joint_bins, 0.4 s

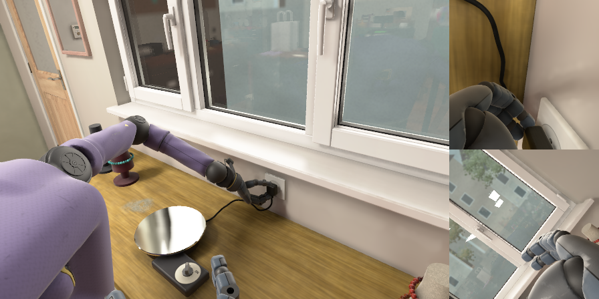R joints 54 25 -20 120 -87 54 -105, 463 -49 455, -43 90 9, 90 43 -4, 83, tips 17 -11 104, 26 92 107, 7 92 107. L joints 45 88 -65 94 31 -18 -114, 535 625 114, 97 22 -6, 7 -1 100, 33, tips 16 -11 105, 26 -60 107, 7 -59 107. Torso joints 229. Camera 566 -234 697, -17 88 -43, 98 15 -8

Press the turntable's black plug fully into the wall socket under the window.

128 128 128 127 128 128 128 255 128 128 128 128 128 128 128 128 128 131 125 128 120 142 130 112 57 125 128 128 128 129 127 128 128 128 128
